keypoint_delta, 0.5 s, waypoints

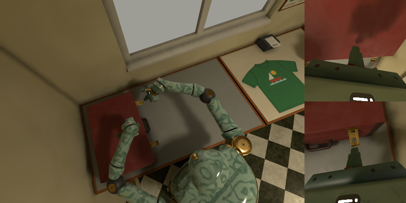R -118 961 452, -54 84 -4, -35 -18 92, 0. L -195 940 251, -12 94 33, -32 -35 88, 0. Base. Camera 1110, -7 91 41, 100 7 0

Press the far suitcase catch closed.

R475525502511505498511506499 L500527500500499504502503496 B500500500
